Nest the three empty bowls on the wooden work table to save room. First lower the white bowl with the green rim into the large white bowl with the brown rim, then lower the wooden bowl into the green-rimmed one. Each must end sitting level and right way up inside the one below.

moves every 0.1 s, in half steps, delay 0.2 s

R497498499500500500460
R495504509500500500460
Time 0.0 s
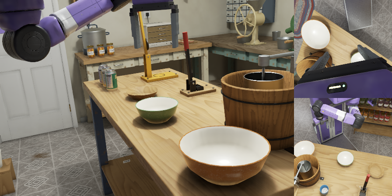C518 R506534471500600500408500540110e473490545

R491514525499502498460
R487528547498502496460
R482540566498502494460e447520570
R477548579495504493467e426518581
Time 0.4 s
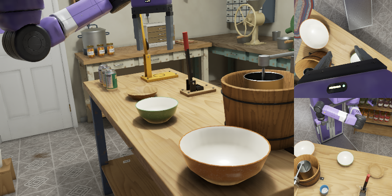C518 R504538477501600499409501541069e469494551

R475552584495506493500e421540585
R476554586494508492500e421558579
R476554588496506491500e415566575
R476554586496506491500
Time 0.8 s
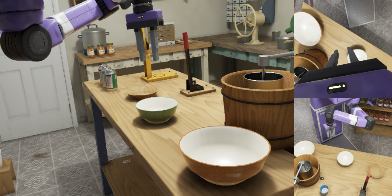C518 R499550495507600495411509545036e452502569

R477554585496508491500
R478554587493508490500
R476554586493506490500
R476554586496506491500
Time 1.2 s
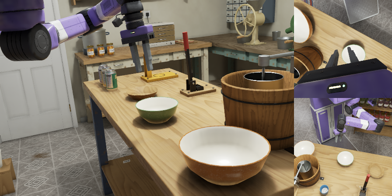C518 R494562515515598490415518549036e429520582

R477552585496506491500
R477554585496506491500
R476554588497506493500
R478550581497504493500
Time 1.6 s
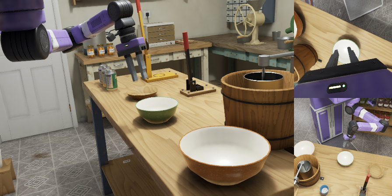C518 R488575534522596485419526552036e404537585

R480544571498504494500
R484532555500502496500
R490522537501500497500
R494512522
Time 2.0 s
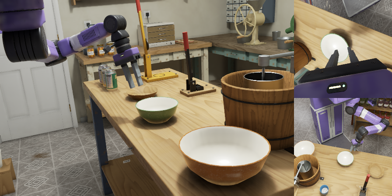C518 R483585550526595482422531554036e388548582

R498504510500502500500
hold
hold
hold
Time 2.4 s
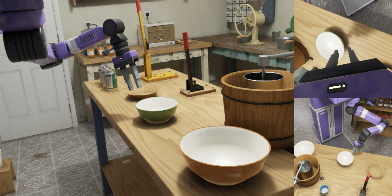C518 R482587553526595482423532555036e385549581

hold
hold
R500496496
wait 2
R501500497
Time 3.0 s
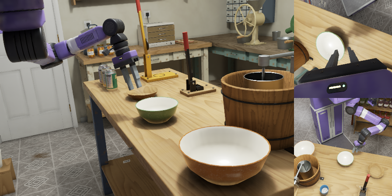C518 R482587553526595482422532555036e386549582

R505512496
R508528492e506526493
R513544490
R516556487
R514552487
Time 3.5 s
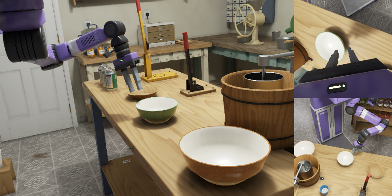C518 R484592552526595482422532555036e387554580

R512542488
R509534492
R506526493
R503512497
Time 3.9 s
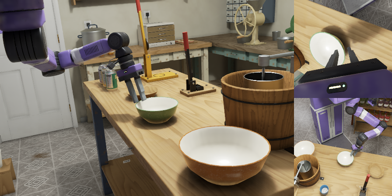C518 R487603550526595482422532555036e389559578

R501502497
hold
hold
R500498500
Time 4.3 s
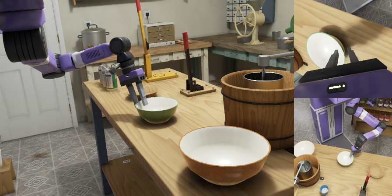C518 R488606549526595482422532555036e389560578

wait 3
R501498497500498500464
hold
hold
R500498500
hold
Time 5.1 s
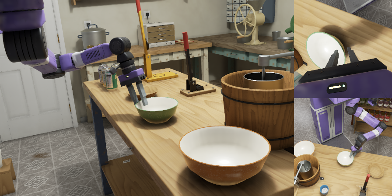C518 R488606549526595482422532554019e389560578

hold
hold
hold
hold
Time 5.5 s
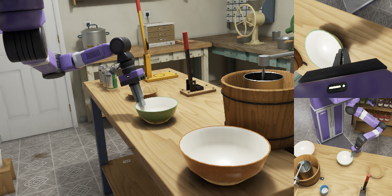C518 R487606549526595482422531554006e389560578

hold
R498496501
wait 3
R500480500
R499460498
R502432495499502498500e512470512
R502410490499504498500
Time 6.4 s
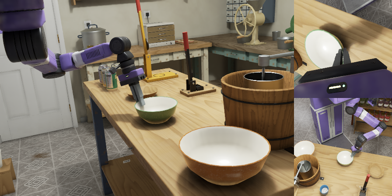C518 R487604550525595483422531554006e390557579

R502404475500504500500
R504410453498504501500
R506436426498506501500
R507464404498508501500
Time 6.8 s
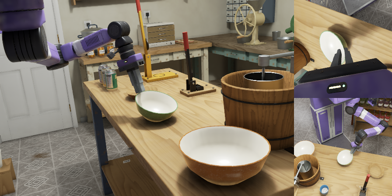C518 R488585546525595482423531556009e396546583

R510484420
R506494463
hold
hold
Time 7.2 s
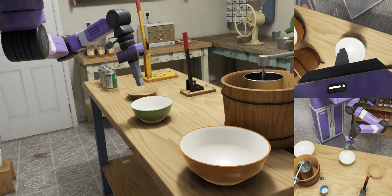C518 R490578529524595481425531559000e406542585

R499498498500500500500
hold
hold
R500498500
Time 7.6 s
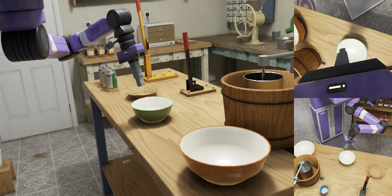C518 R490578529524595480425531559000e406542584

R498500505500500500536
R492508517
R485516532500496500500
R478526551500494500500
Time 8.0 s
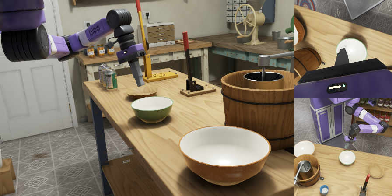C518 R489579531524595480425531559006e404543584

R471536564500494500500
R468544572502492499500
R470550569502492499500
R481560552500492500500
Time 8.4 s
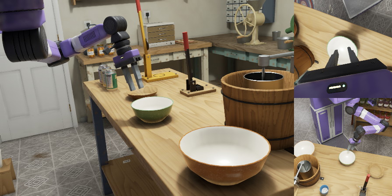C518 R483587544525595482422531555036e389549582

R494562533500494500500
R505554511
R509544496e504530490
R509532492e507526491
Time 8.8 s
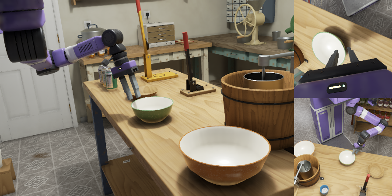C518 R481601552526595482420532551036e382557578

R508522494
R504510498
R501502497
hold
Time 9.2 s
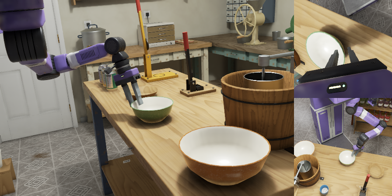C518 R482606552526595482420532551036e383561577

hold
hold
R500498500500500500464
hold
hold
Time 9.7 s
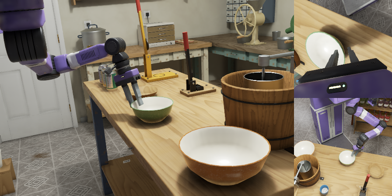C518 R482606551526595482420532552033e383561577

hold
hold
hold
hold
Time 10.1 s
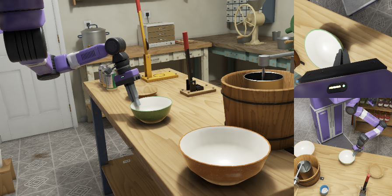C518 R482606551526595482420531551004e383561577

hold
R501482497
R501462497
R502438495
R501416493499502498500
R502404480499504498500
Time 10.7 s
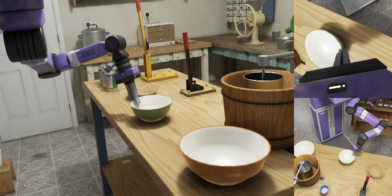C518 R482601551525595483420530552004e385556579

R505406461499504498500
R510430435499506498500e545466514
R511454413497506499500
R515476402497506499500
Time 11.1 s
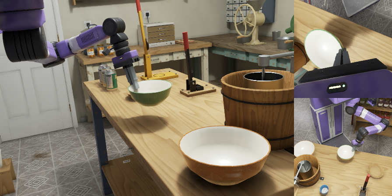C518 R483582545525595483421530554004e393544584

R520490398497508499500
R526496398497508499500
R532496400497508499500
R536496400497510499500
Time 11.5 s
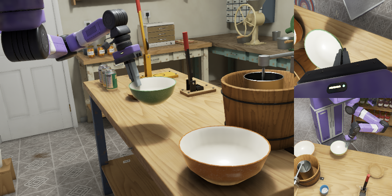C518 R488578523523596482424529558004e411540584

R539496403497510499500
R542496404497508499500e603502467
R542494404497508497500e601502457
R545494405497508497500e594494456
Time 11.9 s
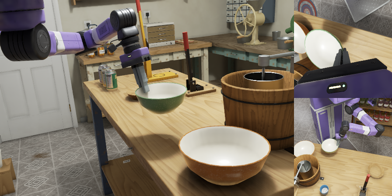C518 R496579502521596481428528563004e436537579

R548496408497508499500
R551496409497508499500
R553494410497508497500
R555494414497508497500
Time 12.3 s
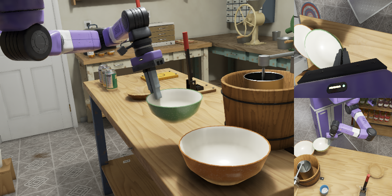C518 R507579481519596479431528567004e459534566

R557494415497506499500
R561494418497506499500
R562494422497506497500e555502429
R556494431497504497500
